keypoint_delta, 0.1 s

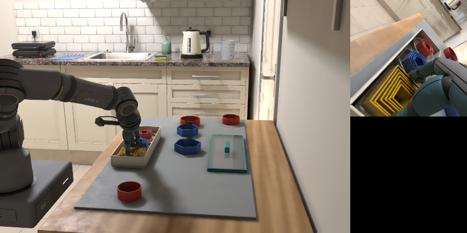R -141 447 1132, 0 100 0, 13 0 99, 76, tips 12 -6 104, 18 82 106, 4 82 105. Base. Camera 487, 0 28 96, 100 1 0

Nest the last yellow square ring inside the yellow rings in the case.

R501496499500501505499501496t500501501i500502499m500499500 B500500500
